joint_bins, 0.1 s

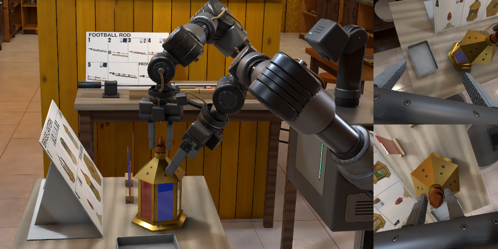R joints 135 11 -117 94 -70 42 98, 512 -113 1041, 0 0 -100, -95 30 0, 34. L joints 129 26 -93 126 -70 6 -15, 480 79 1064, 46 -28 -84, -53 -85 0, 110. Torso joints 605. Camera 683 1446 1559, -15 -95 -28, -99 15 3

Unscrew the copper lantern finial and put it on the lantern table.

128 128 129 128 127 128 172 79 128 128 128 128 128 128 128 255 128
